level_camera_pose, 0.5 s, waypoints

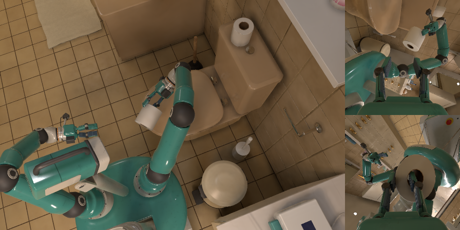R -172 1261 496, -70 45 -55, 67 68 -30, 32. L -422 1275 386, 93 31 20, 26 -93 24, 55. Camera 2010, -5 94 34, 100 5 0
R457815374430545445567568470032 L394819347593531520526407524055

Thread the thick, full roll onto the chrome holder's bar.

R487810373453573451584554500022
